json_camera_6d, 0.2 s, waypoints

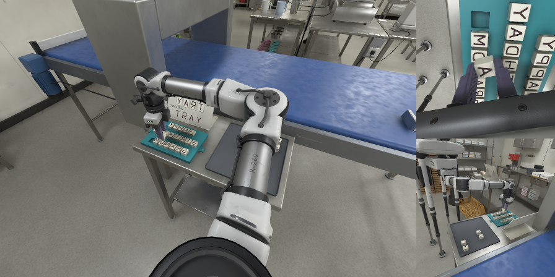R -185 -22 701, -1 69 72, 16 -71 69, 25. Base. Head 2 46. Camera 559, 0 -70 -72
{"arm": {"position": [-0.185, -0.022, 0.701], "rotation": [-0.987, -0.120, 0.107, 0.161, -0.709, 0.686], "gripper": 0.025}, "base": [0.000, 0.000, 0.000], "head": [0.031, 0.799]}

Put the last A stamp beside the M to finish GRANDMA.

{"arm": {"position": [-0.224, -0.028, 0.710], "rotation": [-0.932, -0.268, 0.244, 0.363, -0.675, 0.643], "gripper": 0.000}, "base": [0.000, 0.000, 0.000], "head": [0.031, 0.799]}
